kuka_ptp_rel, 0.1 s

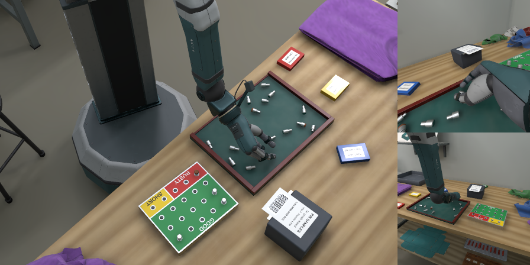R joints -21 88 82 -50 64, 643 266 37, 33 71 -63, 91 -42 0, 9, tips 16 30 125, 15 64 125, 6 43 74. Torso joints 840. Camera 1164 -145 1133, -50 19 -84, 38 93 -1

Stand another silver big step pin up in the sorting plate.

GRIP(9.4)
